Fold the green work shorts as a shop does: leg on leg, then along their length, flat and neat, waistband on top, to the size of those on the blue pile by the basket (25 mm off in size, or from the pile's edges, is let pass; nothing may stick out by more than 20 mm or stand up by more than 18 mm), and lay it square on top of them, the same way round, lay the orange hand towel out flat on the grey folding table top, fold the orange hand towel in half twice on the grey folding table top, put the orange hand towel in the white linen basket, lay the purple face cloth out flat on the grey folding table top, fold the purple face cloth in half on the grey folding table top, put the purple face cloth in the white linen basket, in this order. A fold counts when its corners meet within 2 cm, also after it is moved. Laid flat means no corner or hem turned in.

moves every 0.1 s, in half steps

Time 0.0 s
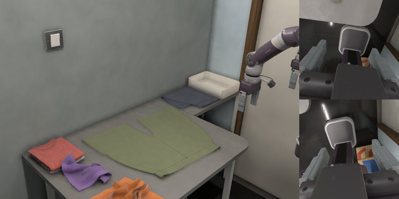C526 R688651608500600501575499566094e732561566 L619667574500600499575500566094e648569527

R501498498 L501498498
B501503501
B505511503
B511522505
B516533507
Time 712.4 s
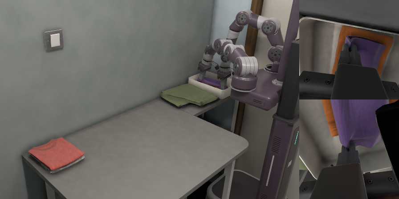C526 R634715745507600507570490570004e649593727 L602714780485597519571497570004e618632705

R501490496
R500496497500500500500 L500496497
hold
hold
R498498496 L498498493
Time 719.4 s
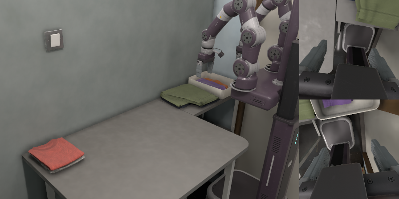C526 R655670732501600501571499571091e687560700 L587667677499600501573500568092e618560639

hold
hold
L502500501
hold
L500498500
L500498500
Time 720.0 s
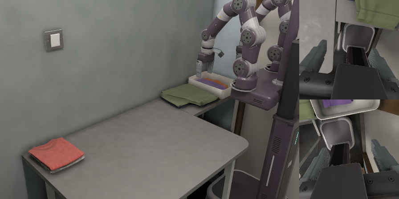C526 R655670732501600501571499571091e687560700 L587667677499600501573500568092e617560639

hold
hold
hold
hold
hold
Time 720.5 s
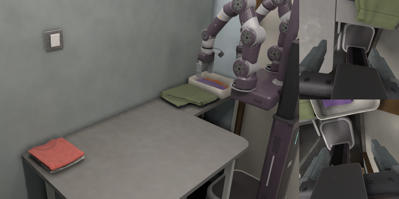C526 R655670732501600501571499571091e687560700 L587667677499600501573500568092e617560639

done
